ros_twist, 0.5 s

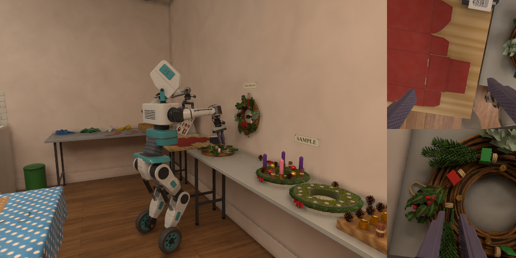R 584 -190 73, 14 -18 -97, -95 24 -18, 24. L 484 194 317, 0 0 -100, 0 -100 0, 128. Base. Camera -1055 -1729 535, 63 76 -14, 77 -64 -2

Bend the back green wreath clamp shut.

right_twist: {linear: {x: 0.004, y: -0.004, z: -0.023}, angular: {x: 0.00, y: 0.00, z: 0.01}}
right_gripper: {position: 0.000}
left_twist: {linear: {x: 0.000, y: 0.000, z: 0.000}, angular: {x: 0.00, y: 0.00, z: 0.00}}
left_gripper: {position: 0.128}
cmd_vel: {linear: {x: 0.000, y: 0.000}, angular: {z: 0.000}}
